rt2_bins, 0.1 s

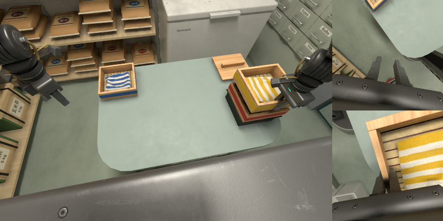R 345 -495 172, -1 0 -100, 100 -1 -1, 10. L 460 280 260, 0 -1 -100, -76 -64 0, 31. Camera 115 -12 687, 48 -9 -87, -18 -98 0

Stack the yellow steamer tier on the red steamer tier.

0 127 127 126 128 128 128 255 128 128 128 128 128 128 183
